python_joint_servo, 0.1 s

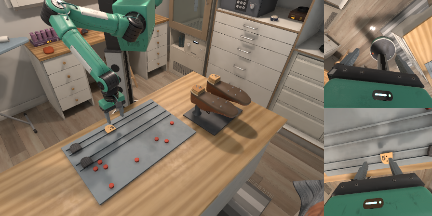R joints 57 140 -98 116 -77 53 10, 59 -679 91, 0 0 -100, -65 -76 0, 63. L joints 121 45 -89 119 -59 100 -104, 416 184 371, 0 0 -100, 0 -100 0, 110. Torso joints 634. Base. Camera 376 -1391 797, -9 75 -65, 99 12 0
right.servo_j([0.992, 2.443, -1.717, 2.022, -1.348, 0.933, 0.178])
right.gripper.move(0.063)
left.servo_j([2.115, 0.790, -1.557, 2.071, -1.034, 1.741, -1.813])
left.gripper.move(0.110)
torso.move(0.634)
base.move(0.000, 0.000, 0.000)

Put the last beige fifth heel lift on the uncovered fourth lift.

right.servo_j([1.029, 2.442, -1.814, 1.969, -1.365, 0.891, 0.110])
left.servo_j([2.115, 0.790, -1.557, 2.070, -1.035, 1.742, -1.814])
